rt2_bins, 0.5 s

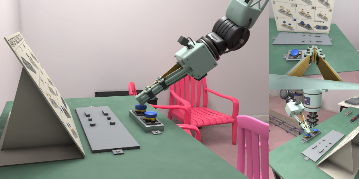R 822 656 69, 15 78 -61, 99 -17 2, 0. Camera -75 957 293, 94 -28 -21, -29 -96 2

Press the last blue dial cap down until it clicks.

0 130 128 147 135 126 128 254
